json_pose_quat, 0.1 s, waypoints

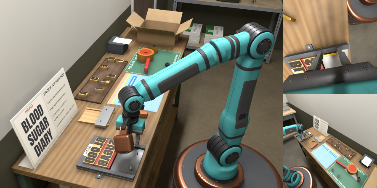R 553 104 39, 0 0 -100, -92 40 0, 48. Camera 662 1046 942, -13 -81 -57, -99 14 2
{"arm": {"position": [0.553, 0.104, 0.039], "rotation": [0.000, -0.550, 0.835, -0.001], "gripper": 0.048}}

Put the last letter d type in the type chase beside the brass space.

{"arm": {"position": [0.552, 0.099, 0.054], "rotation": [-0.003, -0.545, 0.838, -0.001]}}
